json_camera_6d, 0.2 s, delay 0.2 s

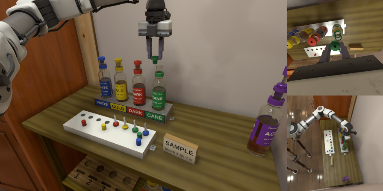R 43 -152 630, 3 87 48, 93 15 -32, 31. Base. Camera 457, -4 -88 -48
{"arm": {"position": [0.043, -0.152, 0.630], "rotation": [0.354, -0.462, 0.813, 0.935, 0.149, -0.322], "gripper": 0.031}, "base": [0.000, 0.000, 0.000]}

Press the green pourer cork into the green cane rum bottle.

{"arm": {"position": [0.060, -0.154, 0.634], "rotation": [0.354, -0.466, 0.811, 0.935, 0.142, -0.327], "gripper": 0.000}, "base": [0.000, 0.000, 0.000]}
